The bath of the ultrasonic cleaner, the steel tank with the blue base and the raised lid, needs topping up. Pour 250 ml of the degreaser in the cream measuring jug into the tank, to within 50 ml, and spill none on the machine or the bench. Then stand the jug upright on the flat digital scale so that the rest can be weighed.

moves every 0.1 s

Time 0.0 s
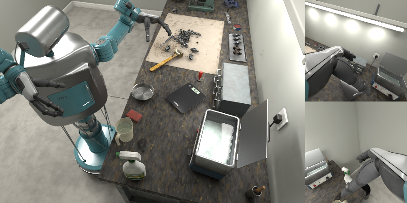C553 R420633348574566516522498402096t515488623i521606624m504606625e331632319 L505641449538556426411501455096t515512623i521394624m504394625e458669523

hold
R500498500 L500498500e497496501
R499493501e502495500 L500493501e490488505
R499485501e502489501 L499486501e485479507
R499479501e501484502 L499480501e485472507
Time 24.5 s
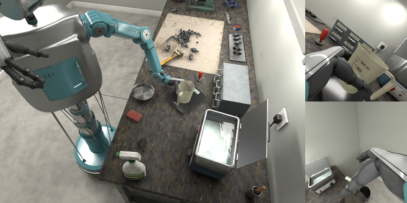C553 R420598348574566516522498402096t515488623i521606624m504606625e331602322 L549738439536517408407500463081t514504625i521408626m504409625e481671494

Lt501484502i500509501m500508500
Lt501500500i500501500m500501500
L500500500t500501500i500499500m500499500
Lt500501500i500498500m500498500
Li500498500m500498500
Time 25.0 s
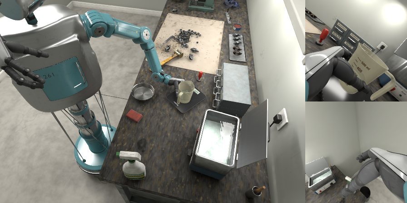C553 R420598348574566516522498403096t515488623i521606624m504606625e331602322 L549738439536517408407500463087t514509624i521406625m503407625e481671494

Lt501500500i500498500m500497500
Lt501507497i500492500m500488500
Lt501515492i501481495m500482497
Li501481493
Lt500506496i501490495m501492497
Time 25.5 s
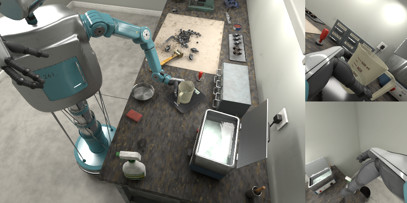C553 R420598348574566516522498402096t515488623i521606624m504606625e331602322 L549738439536517408407500463096t515520618i521388622m503390623e481671494

Lt501499501i500497498
Lt497496503i500499499
Lt500497502
Lt501498500
L499500502t502499500
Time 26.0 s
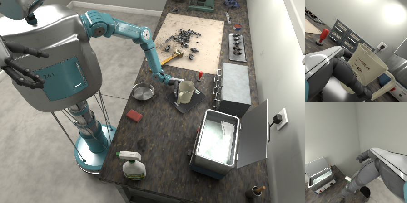C553 R420598348574566516522498402096t515488623i521606624m504606625e331602322 L549738439536517408407500463096t515518620i521389622m504388622e481671494

L498500505
L497499510
L495498514
L492495519
L490491525
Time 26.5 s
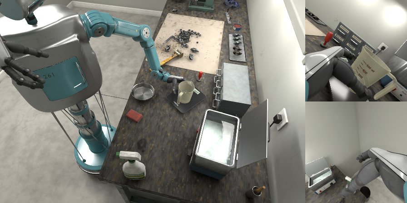C553 R420598348574566516522498403096t515488623i521606624m504606625e331602322 L547737445536517408407500463096t515518620i521389622m504388622e481668497

L489486529
L488481531
L489478528
L491479522
L494484515
